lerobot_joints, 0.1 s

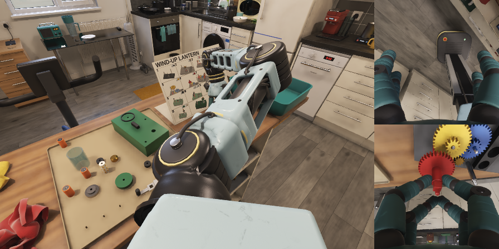R joints 66 128 -96 69 -72 96 -102, -16 -676 121, -27 31 -91, -77 -63 1, 10, tips 19 -12 131, 19 14 131, -19 7 131, -19 -4 131. L joints 126 68 -94 129 -61 103 -26, 328 226 282, 0 0 -100, 0 -100 0, 112, tips 19 66 131, 19 -66 131, -19 -66 131, -19 66 131. Torso joints 736. Base. Head -83 41. Camera 61 -85 564, 9 -75 -66, -99 -12 0
{"right_j1.pos": 65.6, "right_j2.pos": 128.2, "right_j3.pos": -95.8, "right_j4.pos": 69.2, "right_j5.pos": -72.1, "right_j6.pos": 96.0, "right_j7.pos": -101.9, "right_grip.pos": 9, "right_thumb_x.pos": 18.9, "right_thumb_y.pos": -12.2, "right_thumb_z.pos": 130.5, "right_index_x.pos": 18.6, "right_index_y.pos": 13.7, "right_index_z.pos": 131.1, "right_middle_x.pos": -18.6, "right_middle_y.pos": 7.0, "right_middle_z.pos": 130.7, "right_ring_x.pos": -18.6, "right_ring_y.pos": -3.8, "right_ring_z.pos": 130.6, "left_j1.pos": 125.5, "left_j2.pos": 67.9, "left_j3.pos": -94.3, "left_j4.pos": 128.8, "left_j5.pos": -61.2, "left_j6.pos": 103.5, "left_j7.pos": -26.1, "left_grip.pos": 100, "left_thumb_x.pos": 18.6, "left_thumb_y.pos": 66.1, "left_thumb_z.pos": 131.0, "left_index_x.pos": 18.6, "left_index_y.pos": -66.1, "left_index_z.pos": 131.0, "left_middle_x.pos": -18.6, "left_middle_y.pos": -66.1, "left_middle_z.pos": 131.0, "left_ring_x.pos": -18.6, "left_ring_y.pos": 66.1, "left_ring_z.pos": 131.0, "t1.pos": 736.0, "forward.pos": 0.0, "left.pos": 0.0, "turn_left.pos": 0.0, "pan.pos": -83.0, "tilt.pos": 41.2}

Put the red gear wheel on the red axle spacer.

{"right_j1.pos": 66.1, "right_j2.pos": 128.0, "right_j3.pos": -97.0, "right_j4.pos": 69.5, "right_j5.pos": -72.0, "right_j6.pos": 94.9, "right_j7.pos": -101.7, "right_grip.pos": 0, "right_thumb_x.pos": 18.8, "right_thumb_y.pos": -2.3, "right_thumb_z.pos": 126.6, "right_index_x.pos": 18.6, "right_index_y.pos": -4.2, "right_index_z.pos": 123.1, "right_middle_x.pos": -18.6, "right_middle_y.pos": -7.4, "right_middle_z.pos": 123.4, "right_ring_x.pos": -18.6, "right_ring_y.pos": 10.8, "right_ring_z.pos": 122.5, "left_j1.pos": 125.5, "left_j2.pos": 67.9, "left_j3.pos": -94.3, "left_j4.pos": 128.8, "left_j5.pos": -61.2, "left_j6.pos": 103.5, "left_j7.pos": -26.1, "left_grip.pos": 100, "left_thumb_x.pos": 18.6, "left_thumb_y.pos": 66.1, "left_thumb_z.pos": 131.0, "left_index_x.pos": 18.6, "left_index_y.pos": -66.1, "left_index_z.pos": 131.0, "left_middle_x.pos": -18.6, "left_middle_y.pos": -66.1, "left_middle_z.pos": 131.0, "left_ring_x.pos": -18.6, "left_ring_y.pos": 66.1, "left_ring_z.pos": 131.0, "t1.pos": 736.0, "forward.pos": -0.2, "left.pos": -0.1, "turn_left.pos": 0.0, "pan.pos": -83.0, "tilt.pos": 41.2}
